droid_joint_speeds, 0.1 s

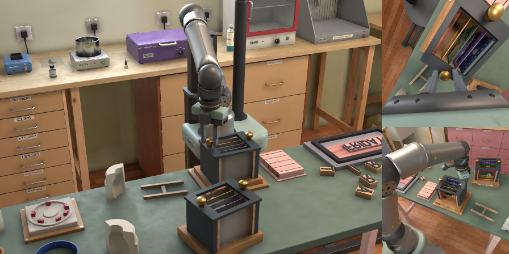R joints 81 19 64 105 -18 68 39, 435 -205 174, 0 0 -100, 77 64 0, 32. Torso joints 444. Base. Camera 1774 -791 934, -84 33 -44, 37 93 -1

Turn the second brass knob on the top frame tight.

[0.39, 0.32, 0.62, 0.02, -0.39, 0.11, -1.82, 0.71, 0.005, 0.000, 0.000, 0.00]
